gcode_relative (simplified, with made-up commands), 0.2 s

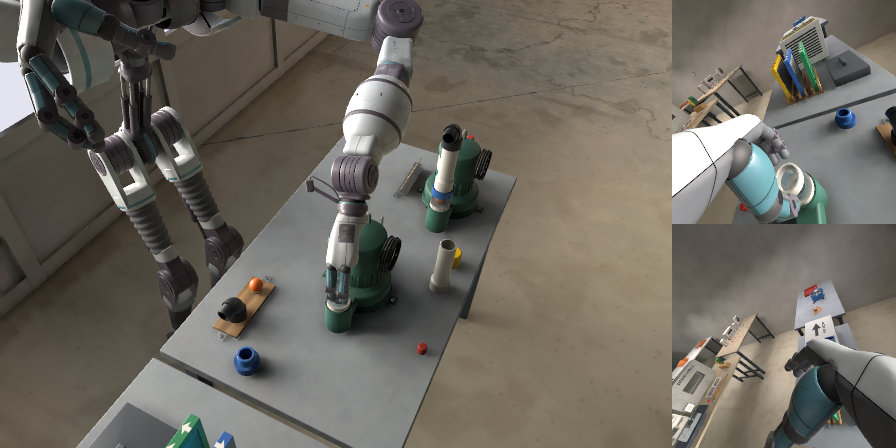R 619 -372 784, 79 34 -51, 22 -93 -28, 119, tips 21 -14 152, 30 130 154, 6 130 155. L 672 -29 157, 0 -1 -100, -59 81 0, 58, tips 21 -19 153, 33 -97 154, 9 -97 154. Base. Camera 1171 -657 1125, -45 55 -70, 77 64 1

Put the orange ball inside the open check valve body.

T2 G91 G1 X0.0 Y0.3 Z0.8 A0.1 B0.4 C14.1 S57.5
